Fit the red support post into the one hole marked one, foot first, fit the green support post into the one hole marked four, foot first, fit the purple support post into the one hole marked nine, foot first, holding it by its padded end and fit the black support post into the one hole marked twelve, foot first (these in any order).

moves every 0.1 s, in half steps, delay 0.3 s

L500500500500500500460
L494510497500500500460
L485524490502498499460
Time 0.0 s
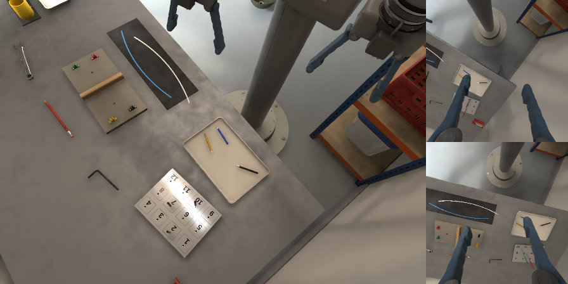C568 R491632370501600500588499452124e435578430 L569614329500600500588500452124e645574304

L470546480503496498500
L458570470506494499467
L446588464508492498500
L440600458508492498500
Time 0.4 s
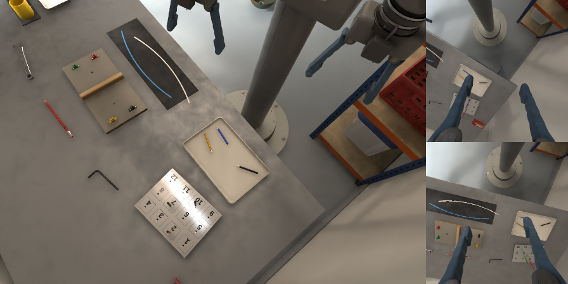C568 R491632370501600500588499452124e435578430 L568617328500600501588500453100e644574303

L437606457510492497500
L437608457508492498500
L437610457508492498500
L436610458508492498500
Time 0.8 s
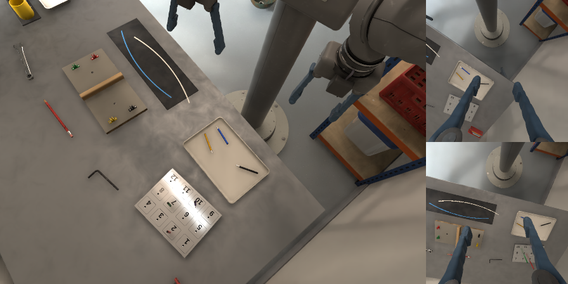C568 R491632370501600500588499452124e435578430 L560629323502600505590500456080e638581300

L437610457508492498500
L438610459506490499500
L441612460505492497500
L442612461505492497500
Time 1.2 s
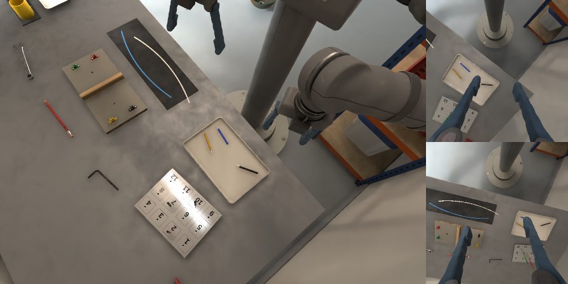C568 R491632370501600500588499452124e435578430 L547651314505599512592500461080e629590298

L449606466503494498500e447562504
L462596473503494501500
L477578483
L488558491501498502500
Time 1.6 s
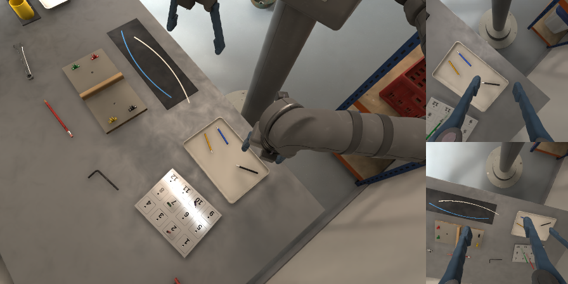C568 R491632370501600500588499452124e435578430 L537670307507598517594500466080e618600297

L494536497
L497520499
hold
hold
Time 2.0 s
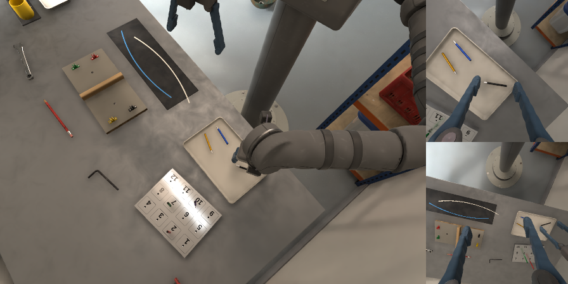C568 R491632370501600500588499452124e435578430 L533683304506598519595500468080e612608298

hold
L496508500500502500500
L491516500
L491524500
L496526500
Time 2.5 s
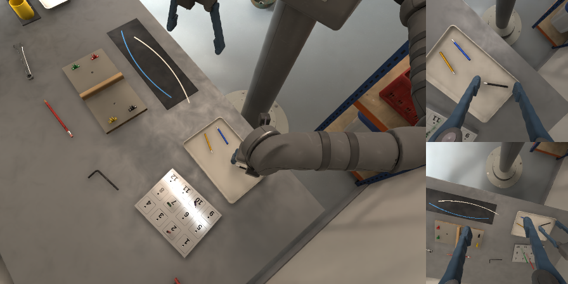C568 R491632370501600500588499452124e435578430 L533685304506598518595500468080e612610298

L500526500
L500524500
L500518500
L500514500
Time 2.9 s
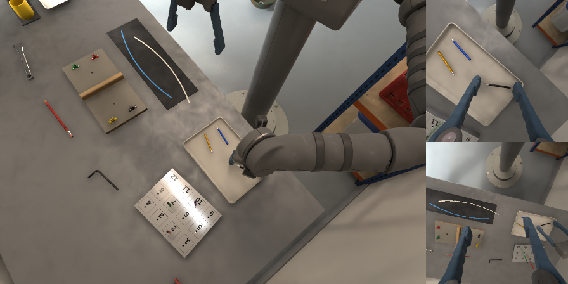C568 R491632370501600500588499452124e435578430 L532688304506598518594500467080e610611298

hold
hold
hold
L500506500500500500490
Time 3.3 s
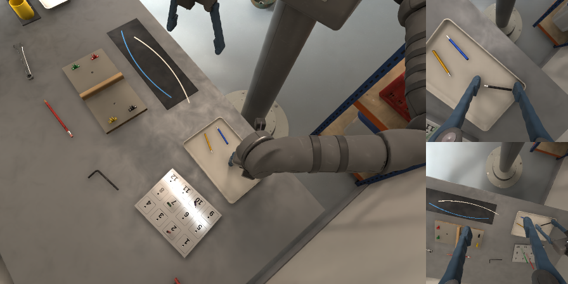C568 R491632370501600500588499452124e435578430 L532691304506598518594500467080e610613299

L500506500500500500490
L500506500500500500490
hold
L500506500500502500490
L500506500500500500493
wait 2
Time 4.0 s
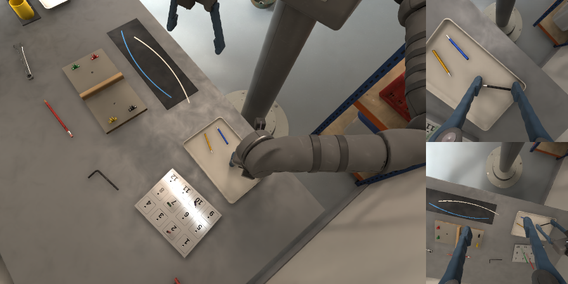C568 R491632370501600500588499452124e435578430 L532691304506598518594500467072e610613299

hold
hold
L501506502
hold
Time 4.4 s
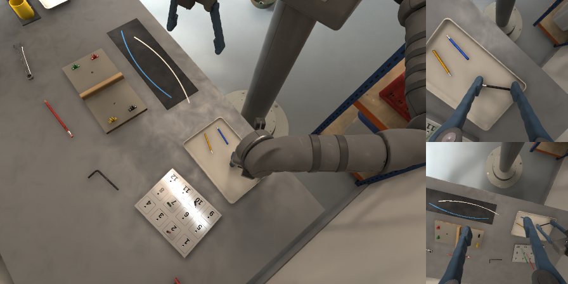C568 R491632370501600500588499452124e435578430 L531691304506598518594500467068e610613299

hold
L501498502
L501488502
L501470502
L497450499500498500500
L486442496498482497500
L472444495496462493500
L452452492492438490500
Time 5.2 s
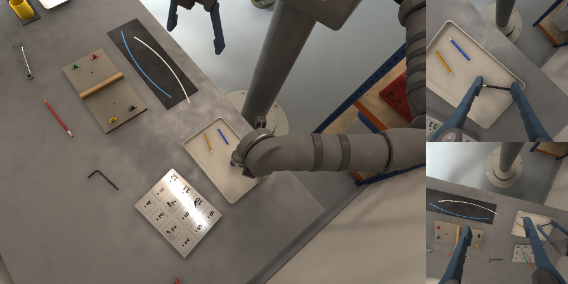C568 R491632370501600500588499452124e435578430 L532688305506598518594500467068e610612299

L438462491489420488500e447498507
L430472489489408488500
L428480490489402488500
L427486488487400489500
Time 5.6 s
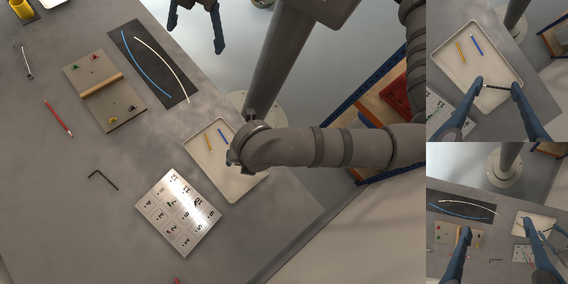C568 R491632370501600500588499452124e435578430 L526679304506598516600495492068e607608298

L427488488488400491500
L425492489488400491500
L427494488489400492500e432516526
L425498489487400493500
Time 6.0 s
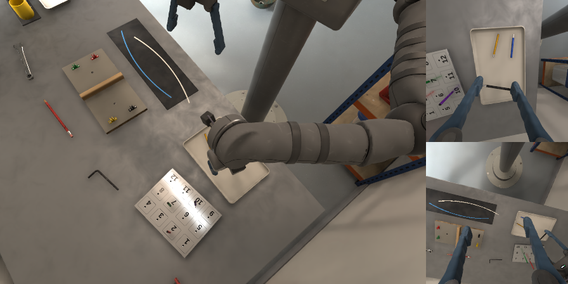C568 R491632370501600500588499452124e435578430 L514676301505599513587489549068e595608300

L427500488488400495500
L427502488488400495500
L427504488489400497500
L425508489489400497500
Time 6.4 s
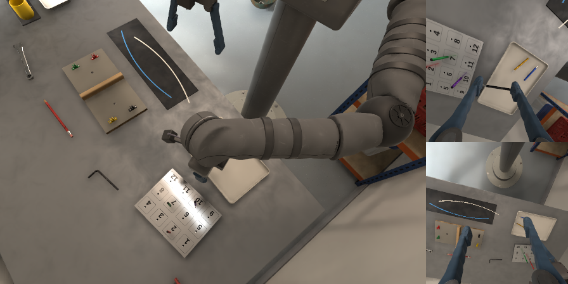C568 R491632370501600500588499452124e435578430 L501675299504600509543490590068e583610305

L425512489490400499500
L425518489491400500500e425494551
L430524489489404501500e425492555
L439534488491418500500
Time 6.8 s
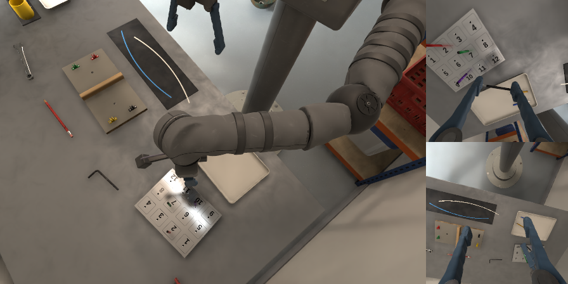C568 R491632370501600500588499452124e435578430 L488675297502600505484495599068e570612311

L451542490492436502500
L471548493495460503500
L486546496
L496536497
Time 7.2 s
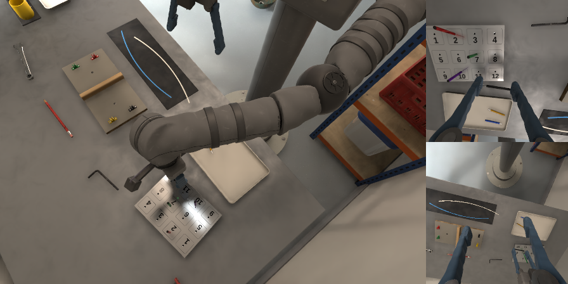C568 R491632370501600500588499452124e435578430 L476680296501600502435499576068e556611322

L498526501
L500514500
L500508500
hold
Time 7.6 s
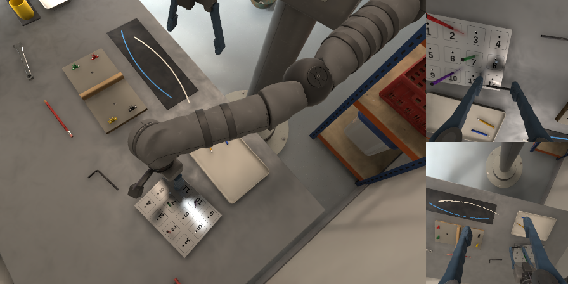C568 R491632370501600500588499452124e435578430 L474687295500600500426500567068e551614328

L500502500
L500502500
hold
hold
L500500500500500500514
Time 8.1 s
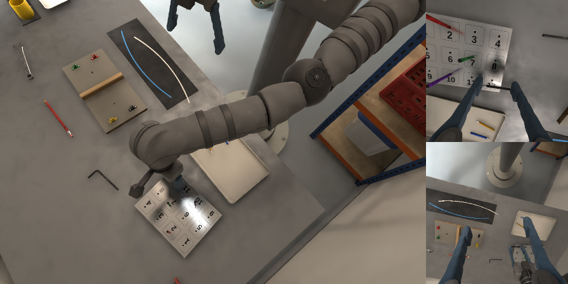C568 R491632370501600500588499452124e435578430 L474689295500600500426500567068e550615328

hold
hold
hold
hold
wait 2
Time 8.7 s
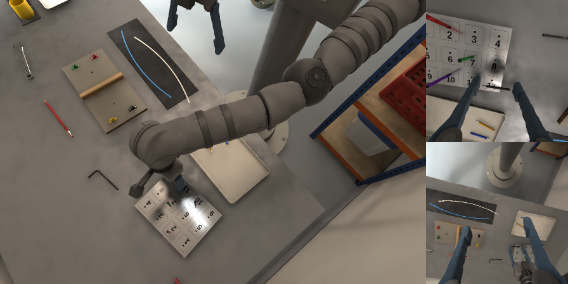C568 R491632370501600500588499452124e435578430 L474689295500600500426500567082e550614328

hold
R497508486497510495460 L500490500
R491518468492524490460 L500478500
R483534441488544482460 L499458498
R479546420484558475460 L502446499500502500500
R474556404483570466460 L513436490500510500500
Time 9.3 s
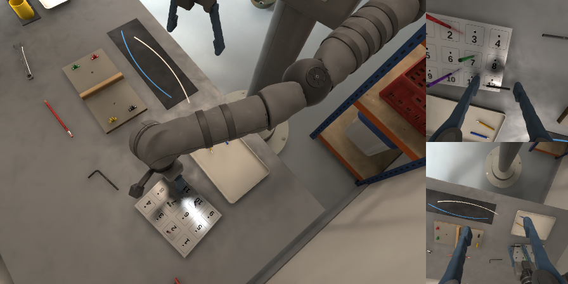C568 R491632369502600500587498451124e435579430 L474689295500600500426500567082e550614328

R471562397483574461460 L529434482502520499500
R470566393486576455460 L550432466502538499500
R469566391487576452460 L569436455502552499500
R469566391492576449466 L584440445500564500500
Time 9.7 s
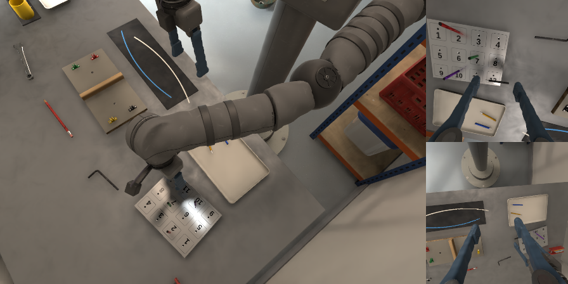C568 R488640355516598488562481424084e433590431 L475679294499600500428500569082e553611324

R470568393496572447500 L592448440502568499500
R470568393499570445500e530608488 L594452439502570499500
R471570395502568442500 L596456438501572497500
R472572396505564440500 L597458435502572499500
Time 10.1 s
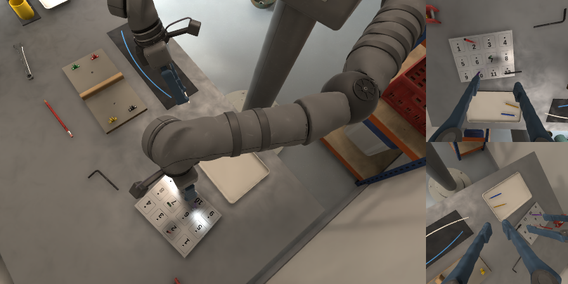C568 R482652336534590472515465407024e434608432 L487668286499600499453500588082e565605313

R472574396507560439500 L597460435502572499500
R472576399510554440500 L591466438502570499500
R474578404511550441500 L585468444500564500500
R479580420510540449500 L569476455499552498500
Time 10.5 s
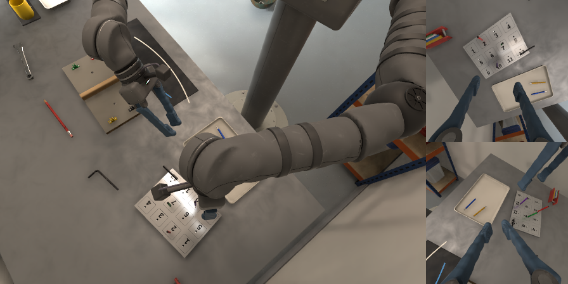C568 R478662321548578460473470409024e439625428 L501661277500600499489501599082e580599304

R485580440507532459500 L552482466502540499500
R491572464504520477500 L531492481501524497500
R496564484501510490500 L513496490
R499546494
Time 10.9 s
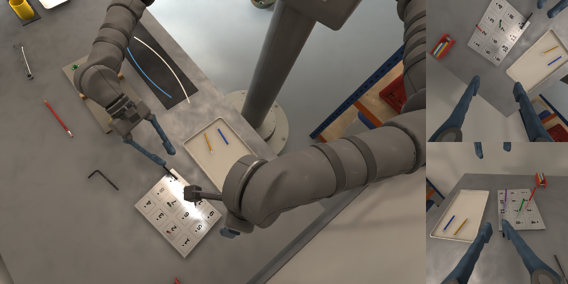C568 R473676304559563449440492420024e449637419 L516655267499600500527501596082e593593300

R499532498
R501516497
R499508498
R500504500
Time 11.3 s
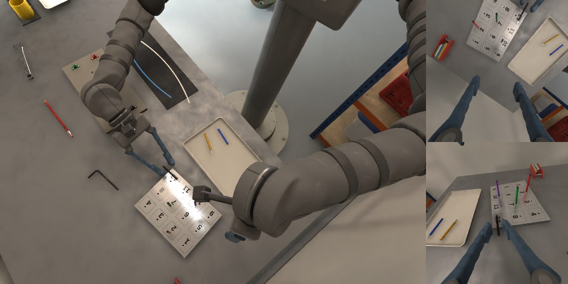C568 R472687300561557446433501426024e455641415 L520654264500600500537500593082e596592299

hold
hold
hold
R497500502
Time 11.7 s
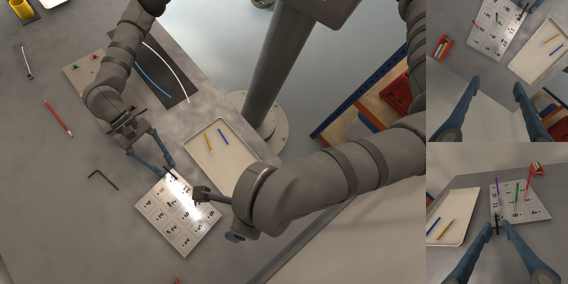C568 R472689300561557445433500426024e456642414 L520654264500600500537500593082e595592299

R495500503500502500476
hold
hold
hold
hold
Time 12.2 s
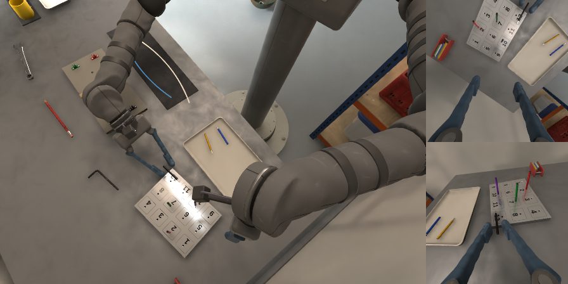C568 R471689300561557445433500426024e456642415 L520654264500600500537500593082e595592299

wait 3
R500492500
R500482500
R500464500
R500454500500498504500
R501456497498494522500
